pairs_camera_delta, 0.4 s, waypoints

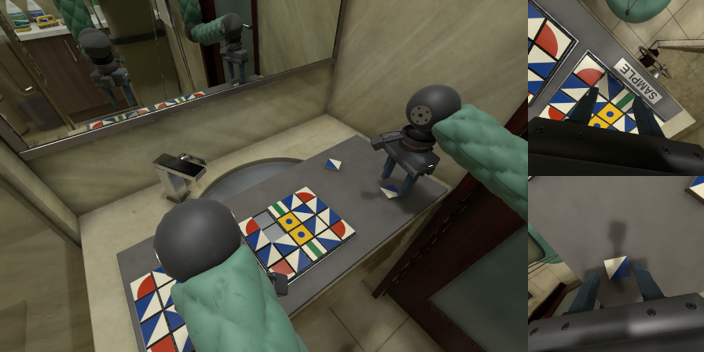R 333 17 611, 3 71 70, -27 -67 69, 54. L -63 216 400, 3 71 70, -44 64 -63, 54. Camera 510, -3 -71 -70

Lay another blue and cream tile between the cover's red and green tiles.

R: position x=+5 y=-2 z=+3 rotation rx=+0.1 ry=+0.7 rz=+0.2 | L: position x=+0 y=+0 z=+0 rotation rx=+0.0 ry=+0.1 rz=+0.0
